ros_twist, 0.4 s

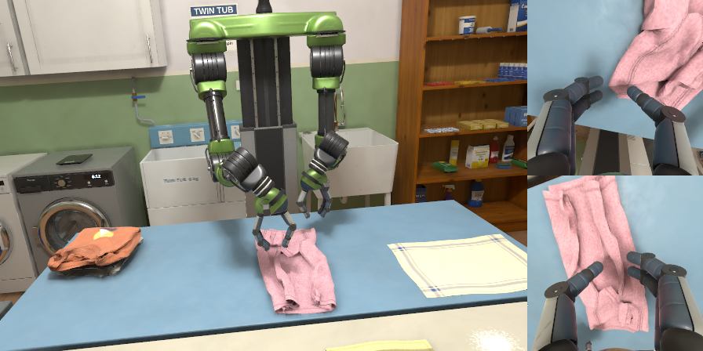R 624 -57 965, 15 4 -99, -14 -99 -7, 33, tips 0 -26 146, 12 24 147, -12 24 146. L 395 100 942, -1 0 -100, 20 -98 0, 33, tips 0 26 146, 12 -25 147, -12 -24 147. Base. Camera 1541 -138 1458, -95 6 -31, 8 99 -6

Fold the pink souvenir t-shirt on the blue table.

right_twist: {linear: {x: -0.160, y: -0.037, z: 0.011}, angular: {x: -0.03, y: 0.12, z: -0.35}}
right_gripper: {position: 0.033}
right_thumb: {thumb_x: 0.000, thumb_y: 0.000, thumb_z: 0.000}
right_index: {index_x: 0.000, index_y: 0.000, index_z: 0.000}
right_middle: {middle_x: 0.000, middle_y: 0.000, middle_z: 0.000}
left_twist: {linear: {x: -0.015, y: -0.016, z: 0.000}, angular: {x: 0.00, y: 0.00, z: 0.42}}
left_gripper: {position: 0.033}
left_thumb: {thumb_x: 0.000, thumb_y: 0.000, thumb_z: 0.000}
left_index: {index_x: 0.000, index_y: 0.000, index_z: 0.000}
left_middle: {middle_x: 0.000, middle_y: 0.000, middle_z: 0.000}
cmd_vel: {linear: {x: 0.000, y: 0.000}, angular: {z: 0.000}}
